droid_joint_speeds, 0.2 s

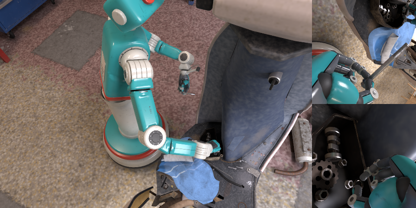R joints 3 50 -3 73 95 -31 -63, 316 -339 361, 4 -1 -100, 93 36 4, 4, tips 11 20 72, 12 39 73, 4 29 43, -6 28 38, -14 27 35. L joints 47 16 -57 92 84 -70 92, 267 -101 493, -62 -79 5, -15 18 97, 0, tips 11 -24 72, 12 -34 73, 4 -29 43, -6 -28 38, -14 -28 35. Torso joints 7. Camera 71 -689 1342, 7 56 -83, 96 -28 -11

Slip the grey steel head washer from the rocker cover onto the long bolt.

[-0.34, 0.41, 0.10, 0.56, -0.08, -0.03, 0.87, 1.00, 0.000, 0.000, 0.000, 0.000, 0.000, 0.000, 0.000, 0.000, 0.000, 0.000, 0.000, 0.000, 0.000, 0.000, 0.000, 0.10, -0.06, -0.04, 0.16, -0.35, 0.19, -0.06, 1.00, 0.000, 0.000, 0.000, 0.000, 0.000, 0.000, 0.000, 0.000, 0.000, 0.000, 0.000, 0.000, 0.000, 0.000, 0.000, 0.000]
